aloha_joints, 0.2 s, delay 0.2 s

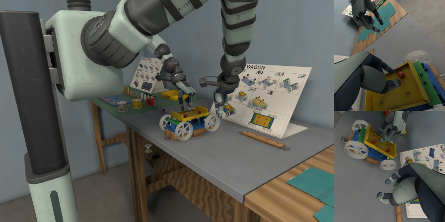R joints 141 47 13 125 7 -6 -84, 423 -200 141, -1 1 -100, 55 84 0, 13, tips 12 21 105, 13 57 105, 5 37 62, -9 34 55. L joints 114 20 43 109 10 -7 -71, 423 -12 114, -13 -4 -99, -29 96 0, 8, tips 12 -26 104, 12 -56 105, 5 -36 62, -9 -34 55. Torso joints 757. Base. Camera -120 -728 374, 51 81 -28, 84 -54 -4
[1.994, 0.343, 0.758, 1.908, 0.167, -0.129, -1.234, 0.10, 0.012, -0.026, 0.104, 0.012, -0.056, 0.105, 0.005, -0.036, 0.062, -0.009, -0.034, 0.055, 2.452, 0.828, 0.218, 2.182, 0.122, -0.099, -1.459, 0.16, 0.012, 0.021, 0.105, 0.013, 0.057, 0.105, 0.005, 0.037, 0.062, -0.009, 0.034, 0.055, 0.757, 0.000, 0.000, 0.000]

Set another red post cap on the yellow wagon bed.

[2.054, 0.482, 0.671, 2.019, 0.248, 0.080, -1.175, 0.17, 0.012, -0.021, 0.104, 0.012, -0.058, 0.105, 0.005, -0.036, 0.062, -0.009, -0.034, 0.055, 2.446, 0.828, 0.218, 2.181, 0.119, -0.095, -1.462, 0.16, 0.012, 0.021, 0.105, 0.013, 0.057, 0.105, 0.005, 0.037, 0.062, -0.008, 0.034, 0.055, 0.759, 0.000, 0.000, 0.000]
